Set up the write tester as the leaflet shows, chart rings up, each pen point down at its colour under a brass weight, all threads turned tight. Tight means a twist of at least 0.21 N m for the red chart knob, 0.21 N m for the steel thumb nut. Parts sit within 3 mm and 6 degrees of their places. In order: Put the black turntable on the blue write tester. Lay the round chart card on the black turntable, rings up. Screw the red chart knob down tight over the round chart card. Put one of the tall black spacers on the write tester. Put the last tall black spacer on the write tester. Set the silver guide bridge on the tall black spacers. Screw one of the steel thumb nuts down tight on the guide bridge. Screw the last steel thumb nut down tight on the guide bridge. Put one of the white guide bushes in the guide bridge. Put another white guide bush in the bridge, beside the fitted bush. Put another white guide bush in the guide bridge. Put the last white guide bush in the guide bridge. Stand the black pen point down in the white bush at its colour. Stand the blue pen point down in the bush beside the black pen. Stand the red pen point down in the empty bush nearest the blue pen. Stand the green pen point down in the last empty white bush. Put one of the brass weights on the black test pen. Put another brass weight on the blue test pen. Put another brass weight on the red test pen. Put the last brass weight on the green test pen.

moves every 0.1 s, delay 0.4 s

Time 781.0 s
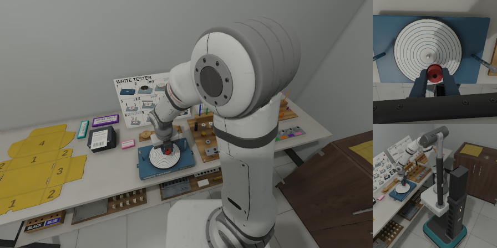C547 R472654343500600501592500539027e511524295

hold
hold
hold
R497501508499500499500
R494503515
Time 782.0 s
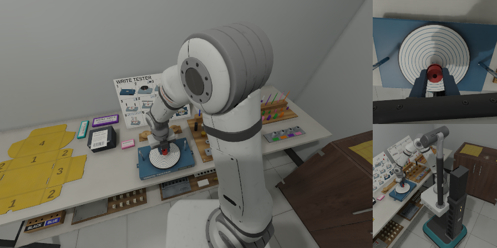C547 R469656347501600499592500540027e508526300

hold
R500501500
hold
R500501500500504500500
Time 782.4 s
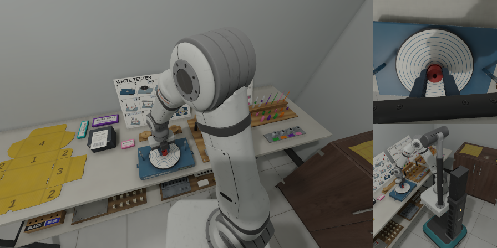C547 R469660348501600499592500540027e505528303

R500501500500524500500
R500501500500547500500
R500501500500559500500
R500501500500562500500
R500501500500562500500
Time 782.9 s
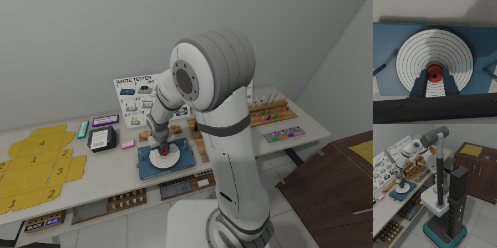C547 R469660348501600499596500527027e505528303

R500501500500562500500
R500501500500562500500
R500501500500562500500
R500501501500562500500
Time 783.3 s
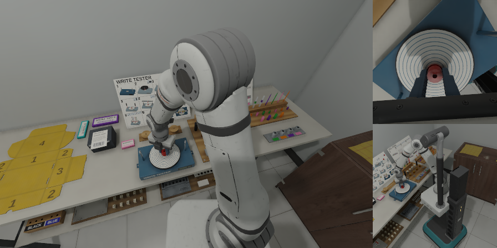C547 R469660348500600499584499445027e505528303

R500501501500562500500
R500501501500562500500
R500501501500562500500
R500501501500562499500
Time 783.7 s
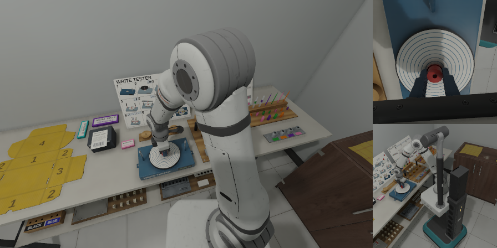C547 R469660348500600499511499401027e505528303

R500501501500562499500
R500501501500563500500
R500501500501563500500
R500501500500562500500
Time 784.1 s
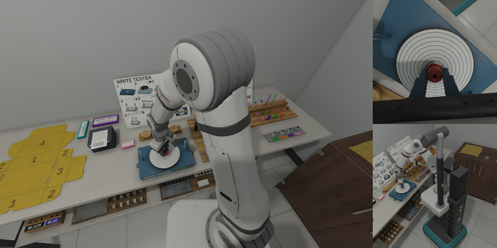C547 R469660348500600499430499429027e505528303

R500501500500562500500
R500501500500562500500
R500501500500562500500
R500501500500562500500
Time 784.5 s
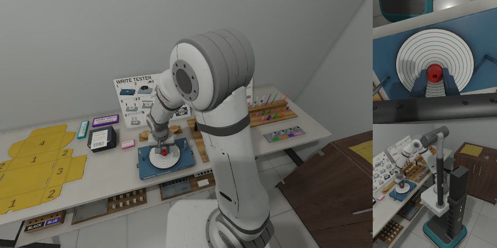C547 R469660348500600499400500510027e505528303

R500501500500562500500
R500501500500562500500
R500501500500562500500
R500501500500562500500
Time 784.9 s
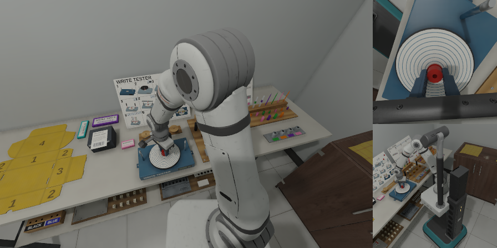C547 R469661348500600499444501583027e505528303

R500501500500558499510
R500501500500538499507
R500501500500511500500
R500500500500478500500
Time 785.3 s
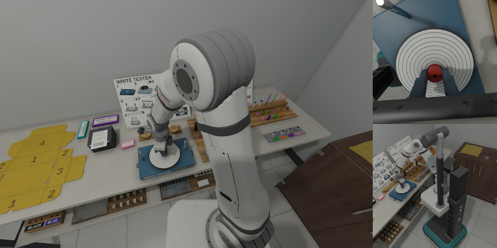C547 R469661348500600499529501596027e505528303

R500499500500454500500
R500499500500442500500
R500499500500440500500
R500499500500439500500
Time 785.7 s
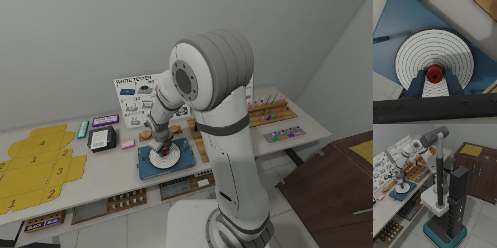C547 R469661348501600499547501588037e505528303

R500499500499439500500
R500499500499440500500
R500500500500440500500
R500500500500440500500
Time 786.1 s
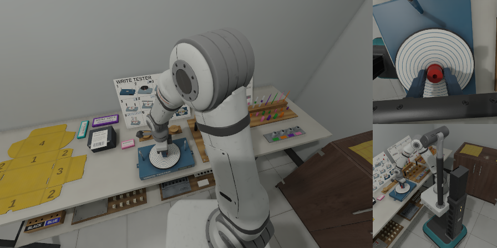C547 R469661348501600499465501594034e505528303

R500499500500440500500
R500499500500440500500
R500499500500440500500
R500499500499440500500
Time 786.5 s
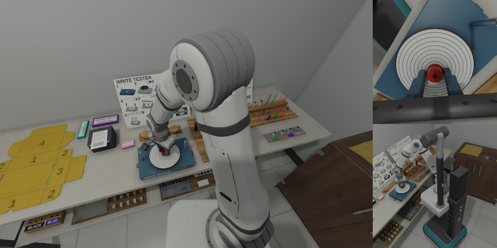C547 R469660348501600499406501534034e505528303

R500500500499440500500
R500500500500439500500
R500500500500439500500
R500500500500440500500
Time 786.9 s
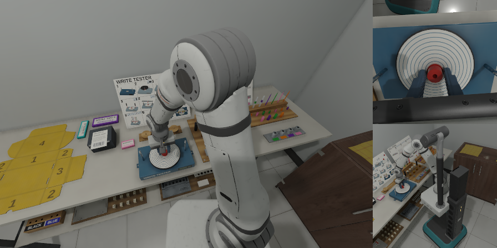C547 R469660348501600499413500450034e505528303

R500500500500440500500
R500500500500440500500
R500499500500440500500
R500500500500440500500
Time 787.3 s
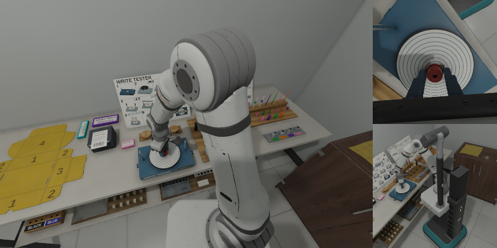C547 R469660348500600499483499402034e505528303

R500500500500440500500
R500500500500440500500
R500499500500443500487
R500500500500463500500
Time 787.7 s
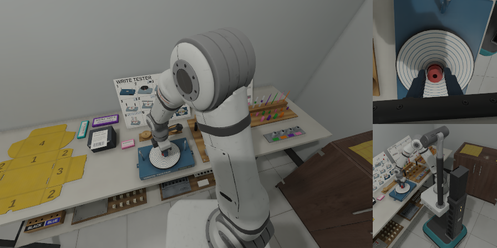C547 R469660348501600499564499423034e505528303

R500500500500485500500
hold
hold
R500500500500500500492
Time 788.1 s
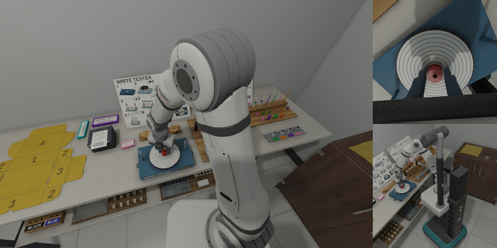C547 R469660348501600499599499487026e505528303

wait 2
R500500500500525500504
R500500500500549500500
R500500500500560500500
R500500500500560500500
R500500500500560500500
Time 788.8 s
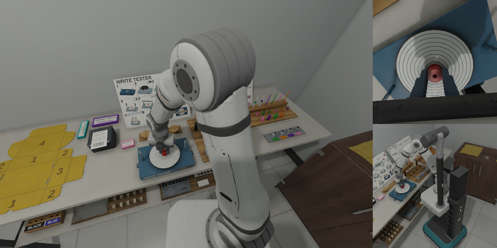C547 R469660348501600499599499487025e505528303

R500500500500560500500
R500500500500561500500
R500500500500561500500
R500500500500560500500
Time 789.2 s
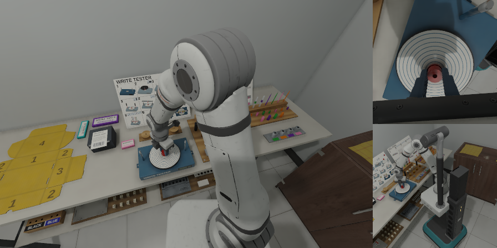C547 R469660348501600499555499417025e505528303

R500500500501560500500
R500500500501561500500
R500500500500561500500
R500500500499560500500
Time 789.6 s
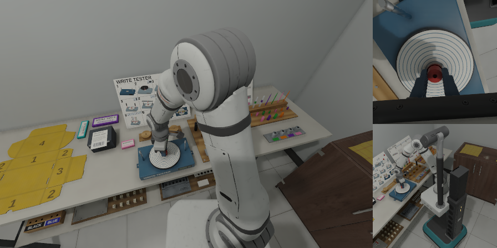C547 R469660348500600499472499404025e505528303

R500500501500560500500
R500500501500561500500
R500500501500561500500
R500500500500561500500
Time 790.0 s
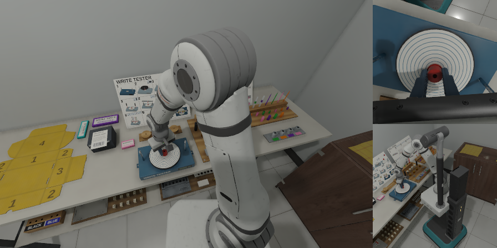C547 R469660348500600499408500460025e505528303

R500500500500560499500
R500500500500560500500
R501500500500561500500
R501500500500561500500
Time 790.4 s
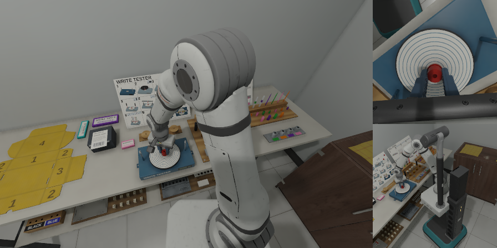C547 R469660348500600499411501545025e505528303

R501500500500560500500
R501500500500560500500
R501500500500557499510
R501500500500536500509
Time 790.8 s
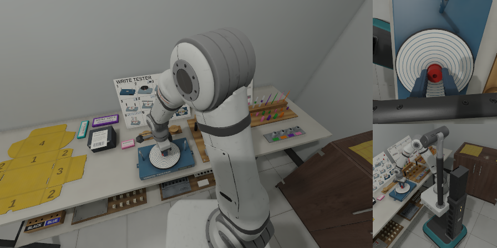C547 R469660348500600499477501597025e505528303

R501500500500509500500
R500500500500478500500
R499500500500454500500
R500500500500442500500
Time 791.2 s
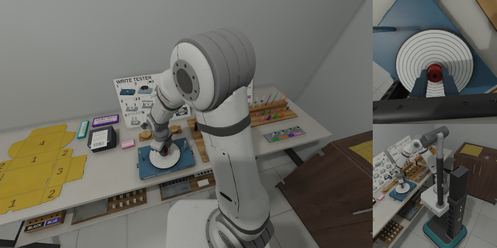C547 R469660348501600499555501584030e505528303

R500500500500440500500
R500500500500440500500
R500500500500439500500
R500500500500439500500
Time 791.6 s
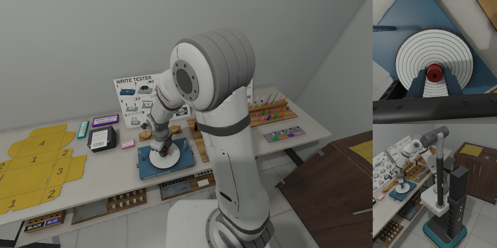C547 R469660348500600499519501598034e505528303

R500500500500440500500
R500500500500440500500
R500500500500440500500
R500499500500440500500
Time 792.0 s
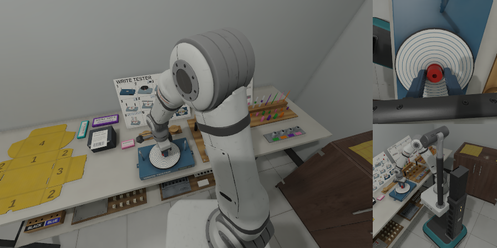C547 R469661348501600499437501577034e505528303

R500499500500440500500
R500500500500440500500
R500500500500440500500
R500500500500439499500
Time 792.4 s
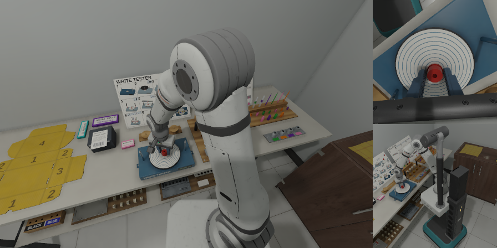C547 R469661348500600500400500502034e505528303

R500500500500439499500
R500500499500440500500
R500500500500440500500
R501499500500440500500
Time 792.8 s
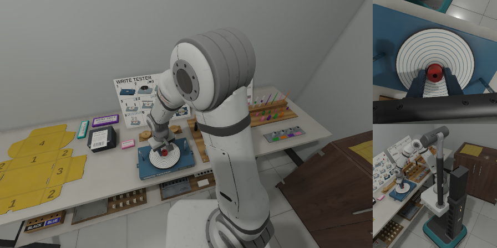C547 R469660348500600499434499425034e505528303

R500500500500440500500
R500500500500440500500
R500500500500440500500
R500499500500440500500
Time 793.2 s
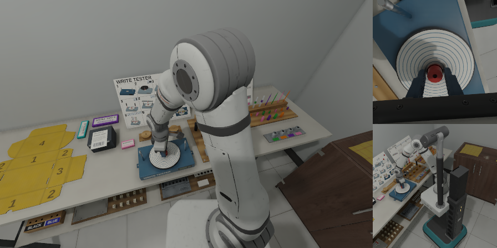C547 R469661348500600499515499401034e505528303

R500500500500443500487
R500500500500463500500
R500500500500485500500
hold
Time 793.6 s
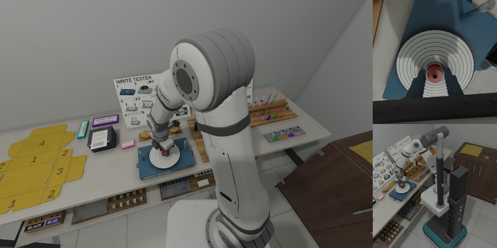C547 R469661348500600499585499448034e505528303

hold
hold
hold
hold
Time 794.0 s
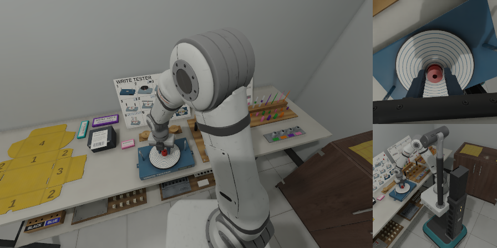C547 R469660348500600499599500489034e505528303

hold
R500500500500524500500
R500500500500548500500
R500500500500560500490
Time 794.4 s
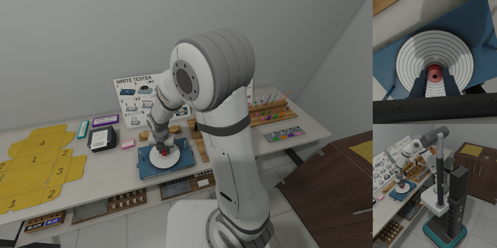C547 R469660348500600499599500489027e505528303

R500500500500560500500
R500500500500560500500
R500500500500561500500
R500500500500561500500
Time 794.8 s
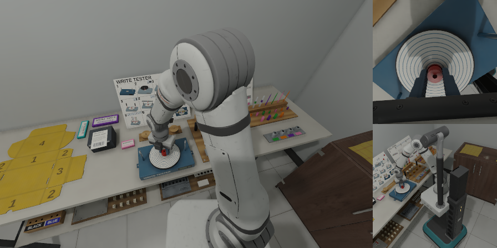C547 R469661348500600499585499448027e505528303

R500500500500561500500
R500500500500560500500
R500500500500560500500
R500500501500560500500
